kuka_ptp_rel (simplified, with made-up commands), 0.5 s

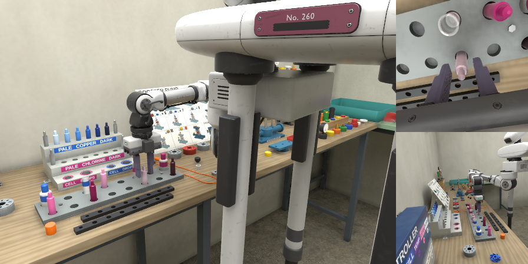R joints 57 101 -81 140 -76 87 -90, 533 77 910, -1 0 -100, -11 -99 0, 34. Torso joints 588. Base. Camera -190 576 1292, 67 -69 -28, -72 -69 0

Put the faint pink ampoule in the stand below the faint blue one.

PTP_REL {A1 0.08, A2 -0.12, A3 -0.43, A4 0.08, A5 -0.38, A6 -0.20, A7 -0.07}
GRIP(13.9)
SET_torso({t1 0.9})
